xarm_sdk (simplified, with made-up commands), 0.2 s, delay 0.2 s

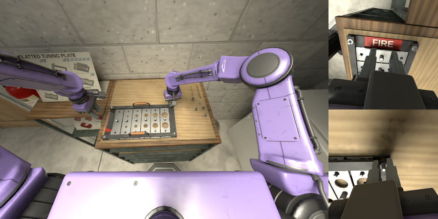R 526 -49 45, 0 -1 -100, 21 -98 1, 14. L 409 354 131, -1 0 -100, 100 -4 -1, 28. Base. Head 0 58. Camera 119 0 629, 53 0 -85, 0 -100 0
right.set_servo_cartesian([525.7, -49.3, 45.2, 179.7, 0.1, 12.3])
right.set_gripper_position(130)
left.set_servo_cartesian([409.1, 353.6, 130.5, -179.7, 0.0, 87.8])
left.set_gripper_position(256)
base.move(0.0, 0.0, 0.0)
head.move(-0.1, 58.0)

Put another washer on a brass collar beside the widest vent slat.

right.set_servo_cartesian([525.9, -49.2, 46.0, 179.7, 0.1, 12.3])
right.set_gripper_position(266)
left.set_servo_cartesian([409.2, 353.7, 130.4, -179.7, 0.1, 87.8])
